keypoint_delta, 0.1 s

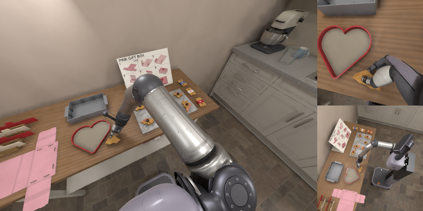R -281 612 250, -49 52 -70, -10 76 64, 5, tips 12 26 104, 14 50 106, 6 38 53, -8 35 47. Base. Camera 661, 0 79 62, 100 0 0

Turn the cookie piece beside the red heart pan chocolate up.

R500497500500503503501495496t501510497i502489496m500500500r500501499 B500500500
